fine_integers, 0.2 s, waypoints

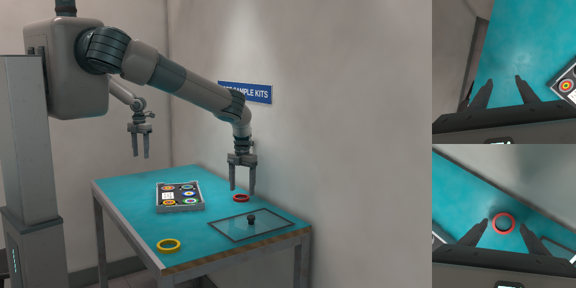R 705 -139 44, 0 0 -100, 14 -99 0, 92. L 541 421 128, 0 0 -100, 26 -97 0, 64. Camera -435 -1243 612, 65 73 -22, 74 -67 -1
70534,-13851,4359,31326,2234,-4,9231,54112,42084,12846,31128,4068,5,6421

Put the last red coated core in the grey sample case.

70501,-13837,2213,31320,2384,87,9231,54140,42017,12859,31158,4073,52,6421
